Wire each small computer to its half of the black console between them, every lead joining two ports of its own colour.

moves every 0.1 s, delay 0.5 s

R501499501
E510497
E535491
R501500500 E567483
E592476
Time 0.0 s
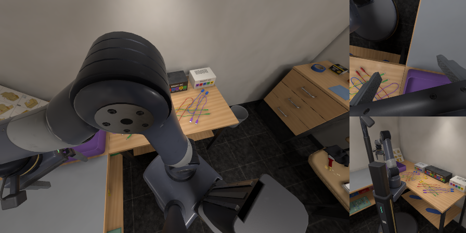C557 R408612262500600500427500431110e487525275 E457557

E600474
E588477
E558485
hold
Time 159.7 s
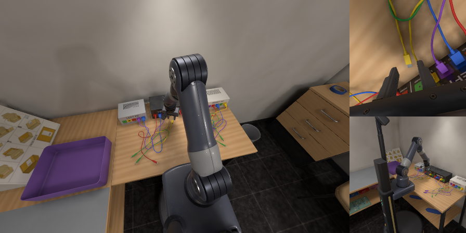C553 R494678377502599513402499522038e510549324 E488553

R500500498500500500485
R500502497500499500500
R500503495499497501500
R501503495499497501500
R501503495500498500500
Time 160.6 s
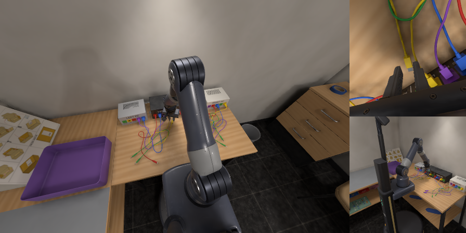C553 R494681377502599513402500520023e509552327 E488553

R500503495500498500500
R500504495499498500500
R500504495499497500500
R501503495
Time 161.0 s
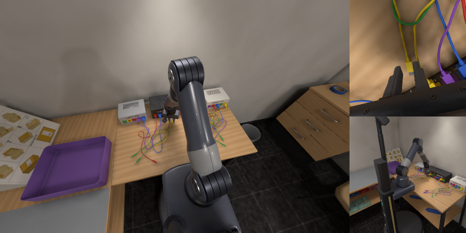C553 R494683375502599512401500516023e509553328 E488553

R501503497500499501500
R500505499500499501500
R500505499
R500505499
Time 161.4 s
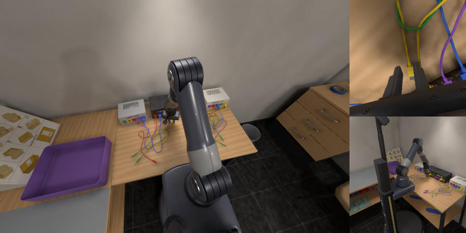C553 R494685374502599512401500512023e508553328 E488553

R501505499
R501505500
R501505500
R501505499
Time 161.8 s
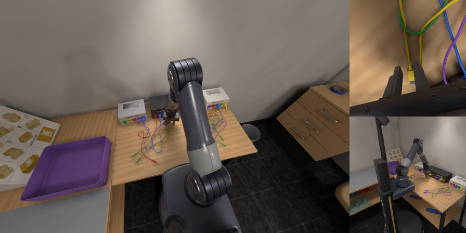C553 R494687373501599511401500510023e508554329 E488553

R500505499
R500504500500500500505
R500502500
R500500499
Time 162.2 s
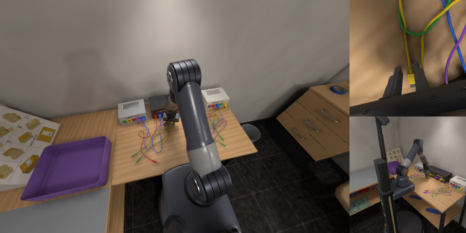C553 R494690373501599511401500510023e508556330 E488553

hold
R500499501
R501499503
R501499505
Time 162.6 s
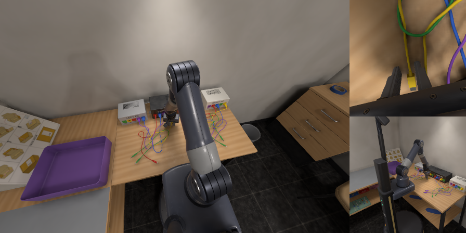C553 R494692373501599511401500510028e507557331 E488553

R501499506
R501499505
R502499505
R502499505
R501499506
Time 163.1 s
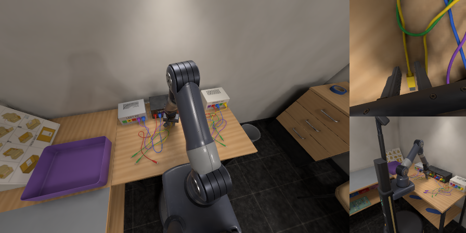C553 R494692373501599511401500510028e507558332 E488553

R501499506
R502500505
R502499505
R501499504
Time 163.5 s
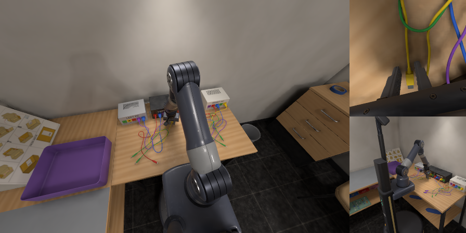C553 R494692376501599511401500510028e508559333 E488553

R500500498
hold
hold
R501499499
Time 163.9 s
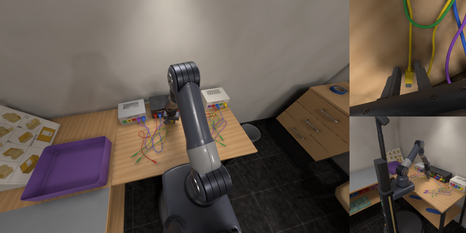C553 R494692378501599511401500510028e508560334 E488553

hold
hold
R501499501503501499495
R502498503510504497500
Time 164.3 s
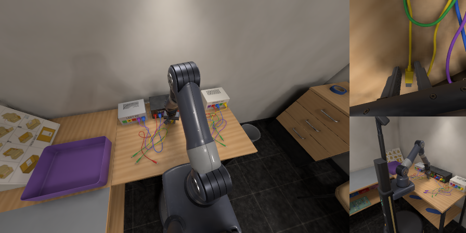C553 R494692378501599511401500510028e508560334 E488553

R502497504515507497500
R501497504516507497500
R501497504514506498500
R501497504512505498500
R502498503512505498500
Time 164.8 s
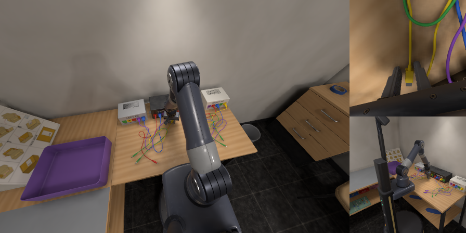C553 R494692379502599515401501512023e508559333 E488553

R500498503510504499500
hold
hold
hold
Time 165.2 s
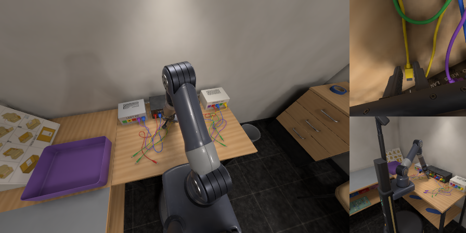C553 R495691380509593535402501521023e504558331 E488553

R501499500501500500478
hold
R502499500500501500500
hold
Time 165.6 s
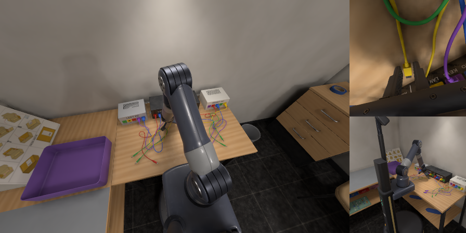C553 R495691381512589545403500525023e501559330 E488553

hold
hold
R499489494
R497478489
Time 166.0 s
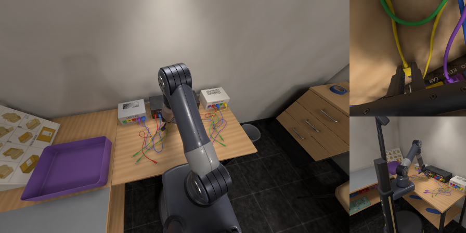C553 R495691381512588545403500525014e500559330 E488553

R494465489500499500500
R488457490500498500500
R472468490500495501500
R456482490500491501500
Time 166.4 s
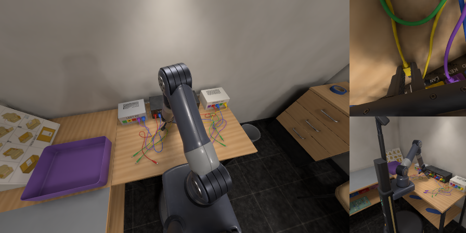C553 R495691381512589545403500526014e501559330 E488553

R450495490500489500500
R448499490500489500500
R448500489500489500500
R449500489500489500500
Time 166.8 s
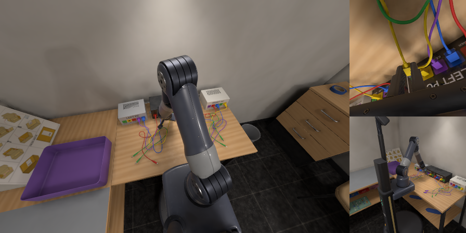C553 R490675376511588545403500523014e502549320 E488553

R448500488500489501500
R449500488500489501500
R449499489500489501500
R449499489500489500500
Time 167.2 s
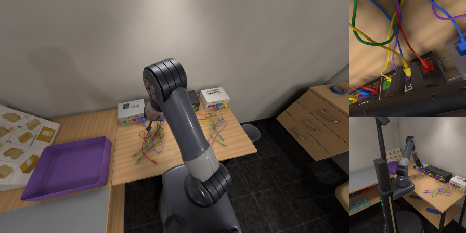C553 R467673372504589546400500507014e494548313 E488553

R449500489500489500500
R451502490500490501500
R462505495500493501500
R473508501500495501500
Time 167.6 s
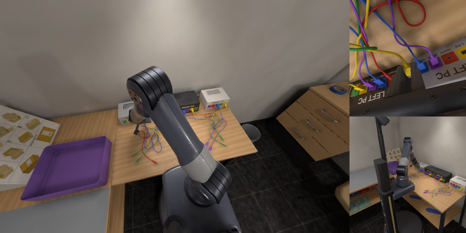C553 R444673367496588546400500490014e484551309 E488553

R486510505
R496509505
R500505503
R501501501
